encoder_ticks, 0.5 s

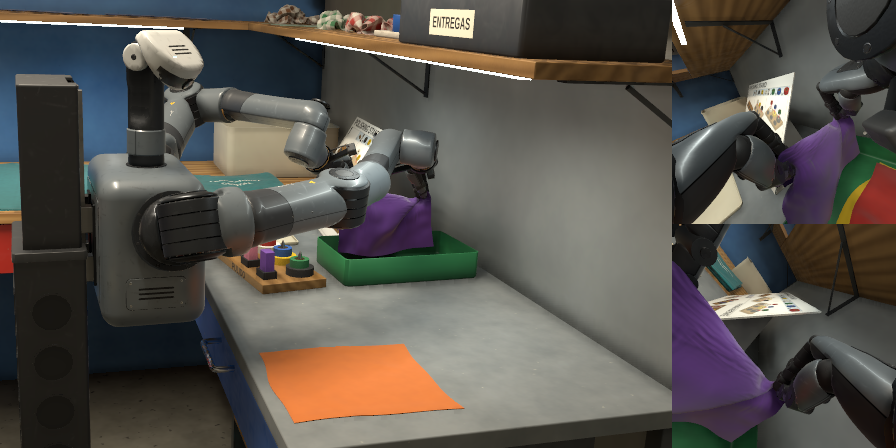R joints 96 4 -61 44 86 -35 -23, 710 274 154, 42 30 -86, 21 89 41, 0, tips 14 41 122, 23 46 123, 6 54 122, -14 43 56. L joints 101 89 -82 125 -126 96 -60, 545 276 152, 49 8 -87, -43 -84 -32, 0, tips 17 -36 123, 24 -50 125, 6 -45 123, -14 -43 56. Torso joints 458. Base. Camera -149 -1466 549, 34 91 -24, 94 -34 5
3140,2099,1353,2548,3029,1652,1785,0,14,41,122,23,46,123,6,54,122,-14,43,56,3196,3066,1116,3471,610,3136,1367,0,17,-36,123,24,-50,125,6,-45,123,-14,-43,56,458,0,0,2048

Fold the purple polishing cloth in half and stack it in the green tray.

3106,2165,1299,2646,3018,1687,1833,0,20,66,109,22,31,116,6,46,118,-13,43,56,3186,3017,1086,3478,586,3149,1429,0,21,-69,108,23,-31,115,6,-34,116,-13,-42,57,459,0,0,2048
